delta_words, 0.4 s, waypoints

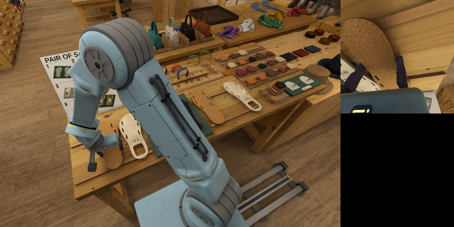R -273 610 299, -1 100 0, -92 -1 -39, 72. Base. Camera 625, 0 77 64, 100 0 0

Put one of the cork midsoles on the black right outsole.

R down 1 tipaway 0 close 40
